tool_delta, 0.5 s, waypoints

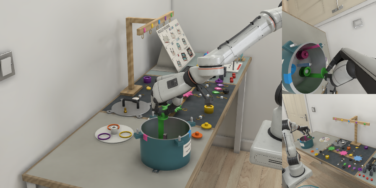R 71 619 1344, -10 82 56, -99 -4 -12, 0, tips 21 51 176, 22 83 178, 10 62 94, -14 59 85, -31 58 77. Base. Camera 790, -1 37 93, 100 3 0

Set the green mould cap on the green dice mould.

R524500528498501499500t500504499i501497499m500500500r500500500l501500500 B500500500
